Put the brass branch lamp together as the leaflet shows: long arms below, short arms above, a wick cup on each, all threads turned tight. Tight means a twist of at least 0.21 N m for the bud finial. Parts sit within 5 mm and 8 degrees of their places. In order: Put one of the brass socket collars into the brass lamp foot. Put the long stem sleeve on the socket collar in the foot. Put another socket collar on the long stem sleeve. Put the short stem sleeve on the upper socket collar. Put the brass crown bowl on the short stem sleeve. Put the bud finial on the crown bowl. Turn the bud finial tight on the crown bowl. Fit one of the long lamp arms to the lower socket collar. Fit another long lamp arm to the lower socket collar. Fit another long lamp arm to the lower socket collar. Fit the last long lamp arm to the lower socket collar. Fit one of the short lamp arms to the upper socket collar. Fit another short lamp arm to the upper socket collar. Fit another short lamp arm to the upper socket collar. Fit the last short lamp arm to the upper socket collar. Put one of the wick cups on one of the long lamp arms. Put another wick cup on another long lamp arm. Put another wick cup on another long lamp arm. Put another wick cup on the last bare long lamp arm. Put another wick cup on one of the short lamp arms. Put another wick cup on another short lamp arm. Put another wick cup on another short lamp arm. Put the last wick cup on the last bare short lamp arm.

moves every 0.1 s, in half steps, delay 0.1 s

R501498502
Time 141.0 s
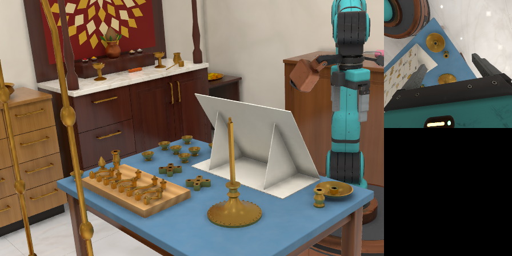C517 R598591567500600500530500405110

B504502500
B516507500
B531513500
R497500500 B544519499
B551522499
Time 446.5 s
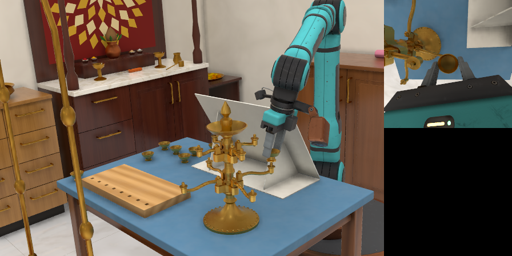C517 R545614566479597511563504578047

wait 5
R501498504
hold
R500496506
R501496504
hold
hold
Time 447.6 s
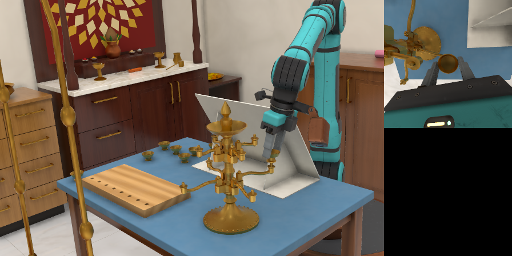C517 R545615566479597511562505578047

R500504503
R500510503497500500500
R498516504
R500518503
R500516503
R500514503
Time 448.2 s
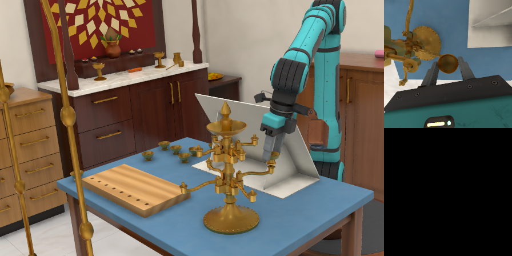C517 R545617566479597510562505578047

hold
hold
R501500502
hold
hold
R501500502500500500510
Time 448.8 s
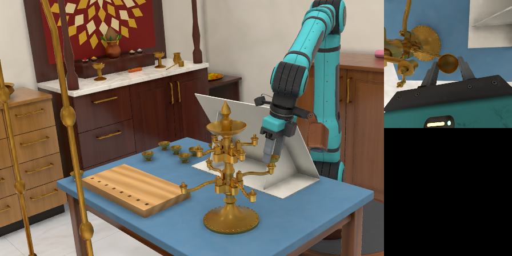C517 R545619567479597510563505578047

hold
hold
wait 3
R509470495499502498500
R518440485497506497509
R530408464495514491500
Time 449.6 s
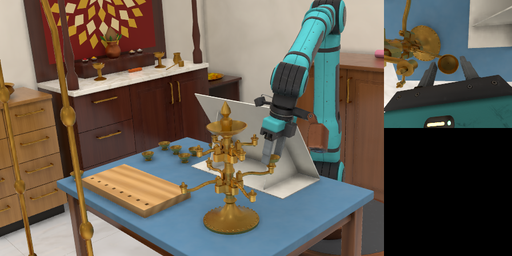C517 R545619566479597510563505578057

R536392456493520485500
R524384482489528481500
R505386527487532482500
R482398578487534485500
R465416613488532489500
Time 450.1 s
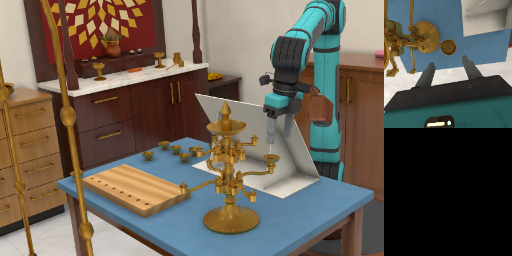C517 R549600562489599507573503569066

R453436631491526492500
R447450639490524495500
R444458644493520498500
R444462647494520500500
R442468648497518500500
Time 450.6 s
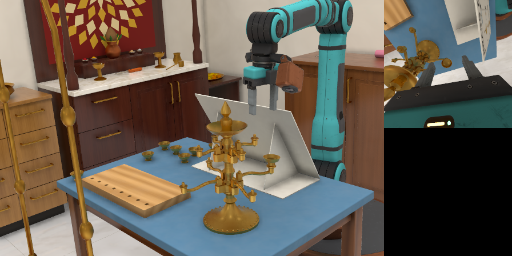C517 R541588584496600501584503554066

R442470648497518500500
R441472647497516500500
R439474648498516501500
R439478648497516503500
R438482649498516501500
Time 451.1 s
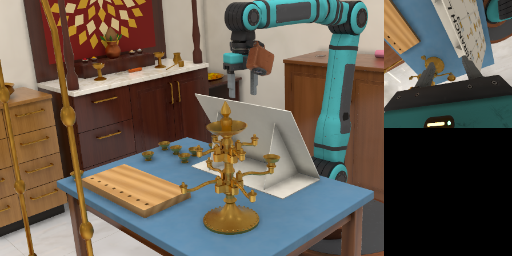C517 R530582612497600498590504544066

R438484649498516501500
R438488649498516501500
R435496649498516501500
R434504648498518501500
R431512645498520501500
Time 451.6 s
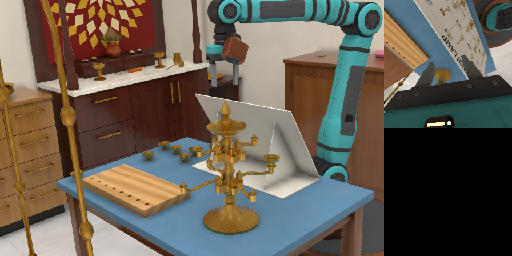C517 R518579640496600496594505534066

R430522643497520500500
R427532640497522500500
R426542638497522500500
R425556631496524498500
R424568624496524498500
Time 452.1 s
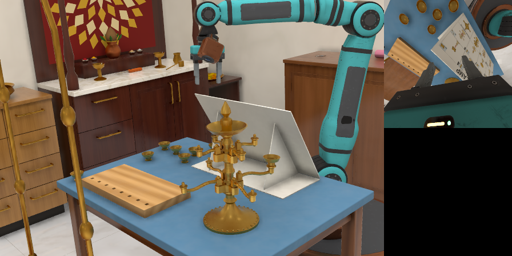C517 R505583666496600493598506521066

R424584614493526498500
R426596604493526498500
R428610592493526498500
R429618581493526498500
R433628567492526496500
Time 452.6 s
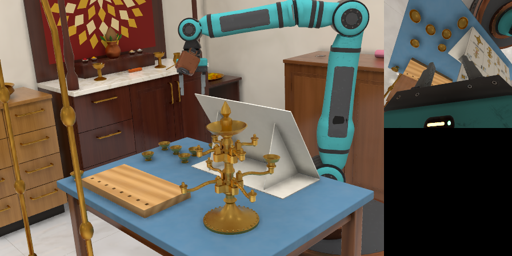C517 R491598688496599488600504505066

R436636554492526496500
R441640542492526496500
R445642531492524496500
R453630522493522498500
R462614514493518498500
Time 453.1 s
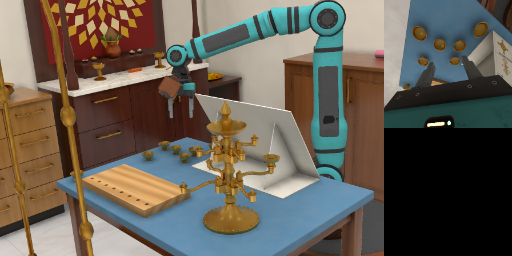C517 R479623698496598483599501487066

R471586506494514500500
R481560503
R489536499498506501500
hold
hold
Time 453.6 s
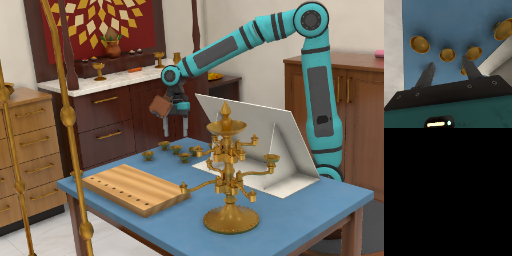C517 R473641700496598480598499478066

hold
hold
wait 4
R505496496
hold
hold
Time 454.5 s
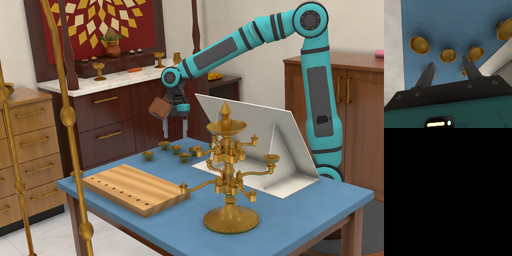C517 R473642700495598480597500478066

hold
R502498499
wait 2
R500520494
R501540492
R500554487
R500554487
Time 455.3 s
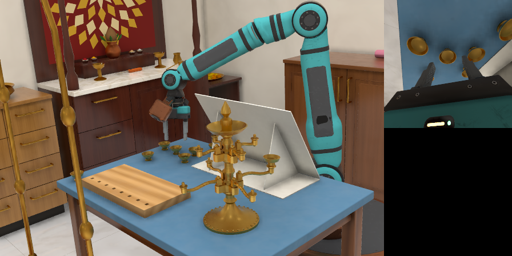C517 R473645699496598480597500478066

R499542490
R502530493
R502516496
hold
hold
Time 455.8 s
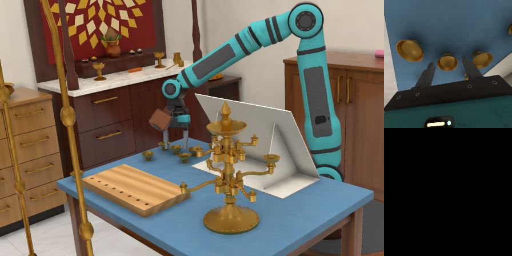C517 R472652697496598480597500478066

hold
R502498499500500500460
R502498499500500500460
R502498499500500500460
R502498499500500500490
R502498499500500500490
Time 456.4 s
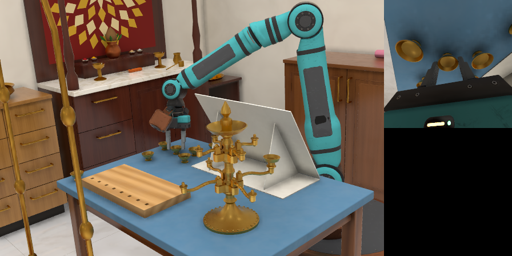C517 R472652697496598480597500478047

R502498499500500500490
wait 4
R500474494
R498452486
R494440458
R488442429499502498500
R480450396497504497500
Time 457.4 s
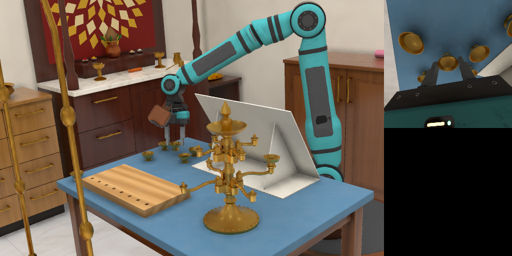C517 R472647694496598480597500478047

R477452373
R479450358495504497500
R487450351495504497500
R496450349495506497500
R506452349
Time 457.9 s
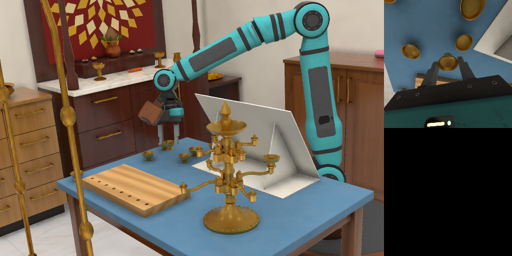C517 R468639673497598479597497475047

R517452350496506498500
R527452349
R540452351496504498500
R551454355497504500500
R562456359497504500500
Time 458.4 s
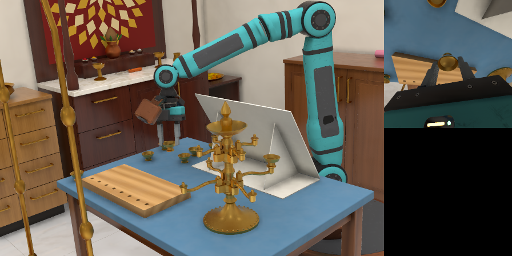C517 R470630645498597478596496472047

R570458363497506500500
R578458366
R585460371497504500500
R589462373498504501500
R589462373498506501500
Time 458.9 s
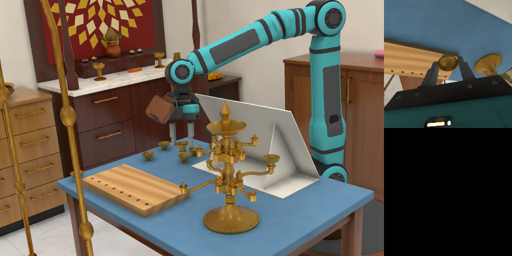C517 R484622617497597477595495469047

R587464374498508501500
R583466375497508500500
R572470384497508500500
R560474397497510500500
R541482421497510500500
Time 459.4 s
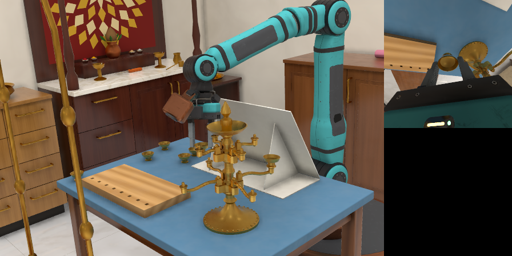C517 R499616593495597477593496464047

R523490444496510501500
hold
hold
hold
hold
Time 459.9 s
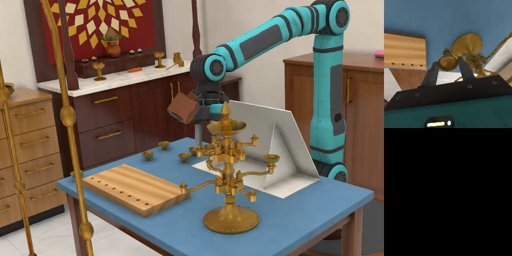C517 R502615584494597476592496460047

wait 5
R500498503
hold
hold
R501504504
R501510504
R503516503
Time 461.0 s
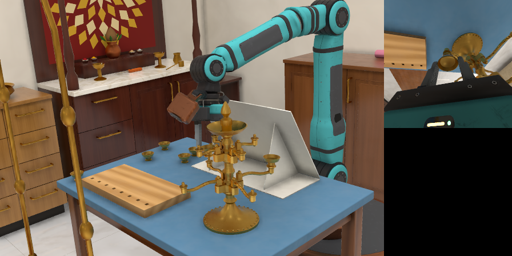C517 R502615584494597476591496460047

R501518502
R501516502
R501514502
hold
hold
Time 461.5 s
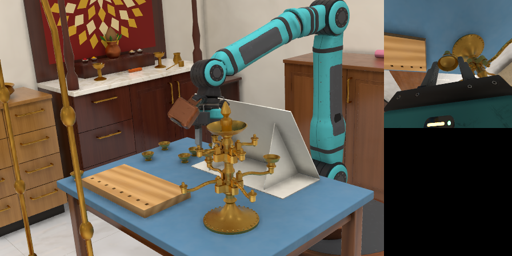C517 R502619585494597476591496460047

hold
hold
R503500500500500500510
R503500500500500500509
hold
R501498502
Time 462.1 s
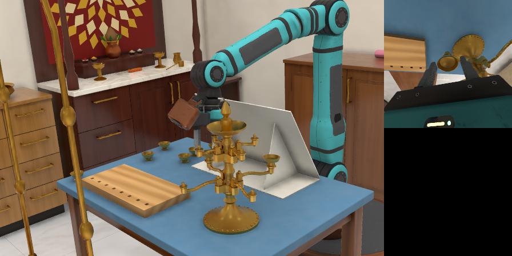C517 R502619585494597476591496460057

hold
hold
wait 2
R504474507
R503454516
R496446532502496499500
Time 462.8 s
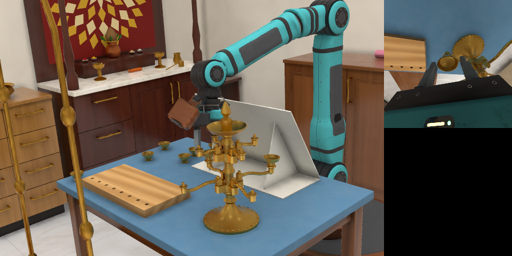C517 R502618585494597476591496460056

R486456551504494499510
R468478577509488498500
R450500599513486497500
R437516618514486498500
R430526627514488498500
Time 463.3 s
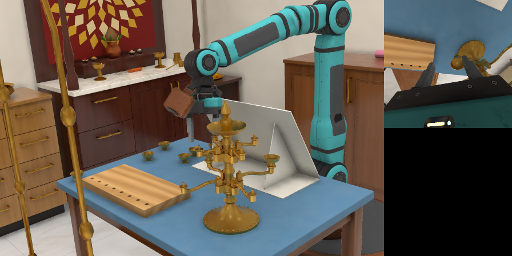C517 R498613597496598479594496465066

R427532630514490498500
R427534630513490500500
R425538628513492500500
R424540630513492500500
R422540628510494499500
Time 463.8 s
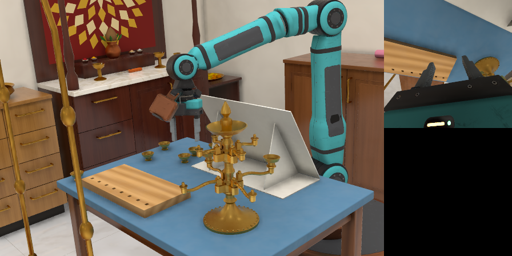C517 R485618618498599486596498471066

R422540628510494499500
R422542628510496499500
R425542628511496501500
R425542628508496501500
R425542628508496501500
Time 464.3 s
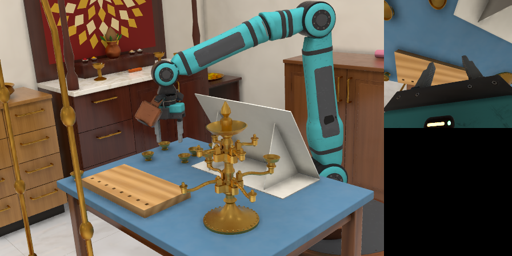C517 R469627645500600493597499474066

R425542628508496501500
R427544627508496501500
R428542626508496501500
R431540623
R438538613506498500500
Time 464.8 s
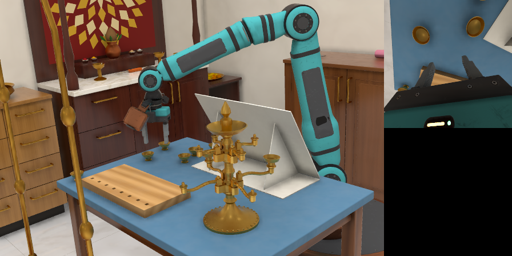C517 R455635669500600497597499477066

R448532596506498500500
R461524572
R473516549
R485508529
hold
